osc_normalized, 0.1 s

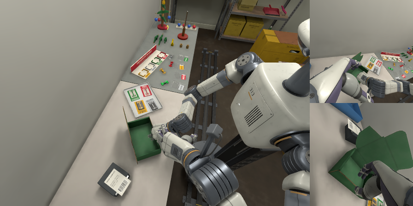R 506 -12 117, 10 -32 -94, 95 31 0, 30, tips 15 24 124, 24 69 125, 6 69 125, -10 40 66, -22 39 59. L 443 109 430, -30 -66 -69, -94 32 10, 96, tips 15 12 123, 21 -106 124, 4 -106 125, -13 -107 122, -28 -104 102. Base. Camera 538 325 909, -2 -59 -81, -100 1 2

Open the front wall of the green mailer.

[0.000, 0.000, 0.000, 0.000, 0.000, 0.000, 0.37, 0.000, 0.000, 0.000, 0.000, 0.000, 0.000, 0.000, 0.000, 0.000, 0.000, 0.000, 0.000, 0.000, 0.000, 0.000, 0.000, 0.000, 0.000, 0.000, 0.000, 0.000, -1.00, 0.000, 0.000, 0.000, 0.000, 0.000, 0.000, 0.000, 0.000, 0.000, 0.000, 0.000, 0.000, 0.000, 0.000, 0.000, 0.000, 0.000, 0.000]
